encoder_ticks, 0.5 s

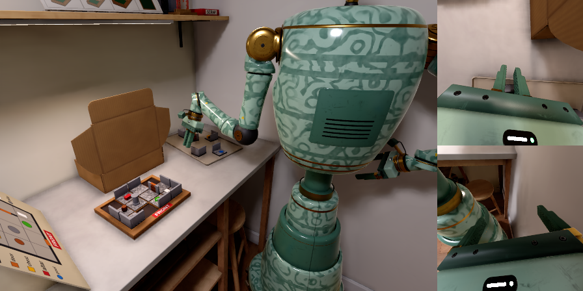R joints -61 31 -4 116 121 -28 51, 112 -198 878, 55 65 -53, 83 -48 27, 110. L joints -2 3 53 110 33 -135 128, 144 558 908, -27 26 -93, 69 72 0, 17. Torso joints 463. Base. Camera -834 234 1411, 88 16 -45, 17 -98 -1
1357,2400,2003,3366,3426,1726,2625,110,2022,2085,2655,3296,2424,518,3501,17,463,0,0,2048

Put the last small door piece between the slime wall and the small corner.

1357,2400,2002,3366,3426,1727,2625,110,2192,2187,2500,3064,2354,561,3545,17,463,0,0,2048
